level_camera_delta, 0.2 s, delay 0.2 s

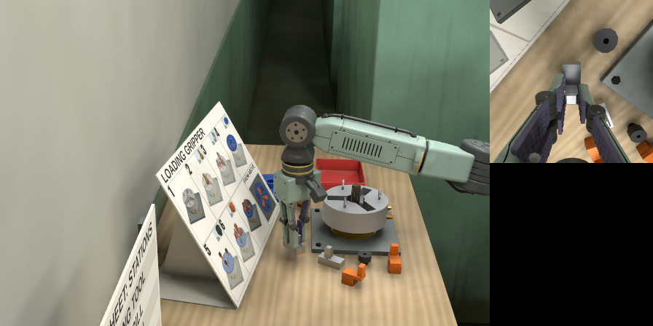R 108 739 1301, 1 100 0, 85 -1 52, 13. Base. Camera 1656, 0 40 92, 100 0 0

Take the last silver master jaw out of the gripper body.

R500520500500499501514 B500500500
